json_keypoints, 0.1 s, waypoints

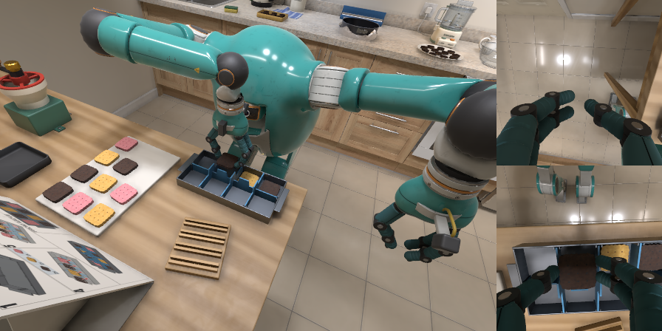R 339 76 63, -1 2 -100, -11 99 2, 45, tips 0 -34 145, 12 28 146, -12 29 146. L 435 481 152, -2 11 -99, 11 -99 -11, 12, tips 0 15 145, 12 -14 146, -12 -14 146. Base. Camera 758 337 510, -65 -31 -69, -50 86 8
{"right": {"points": [339.6, 73.7, 182.9, 342.3, 43.3, 62.3, 335.2, 108.3, 63.5], "thumb": [0.0, -33.9, 145.3], "index": [11.5, 28.5, 146.5], "middle": [-11.5, 28.8, 146.5]}, "left": {"points": [438.2, 467.4, 271.0, 437.2, 464.8, 150.0, 433.8, 496.3, 153.5], "thumb": [0.0, 15.1, 145.0], "index": [11.5, -13.7, 146.3], "middle": [-11.5, -13.9, 146.4]}, "base": [0.0, 0.0, 0.000]}

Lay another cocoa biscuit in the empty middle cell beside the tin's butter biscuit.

{"right": {"points": [341.3, 74.7, 165.1, 343.2, 51.2, 44.7, 337.7, 102.0, 45.6], "thumb": [0.0, -24.7, 143.6], "index": [11.5, 22.0, 145.4], "middle": [-11.5, 22.3, 145.5]}, "left": {"points": [438.3, 466.9, 270.6, 437.2, 464.3, 149.6, 433.8, 495.7, 153.1], "thumb": [0.0, 15.3, 145.0], "index": [11.5, -12.5, 146.3], "middle": [-11.5, -13.4, 146.4]}, "base": [-0.4, -0.2, 0.000]}
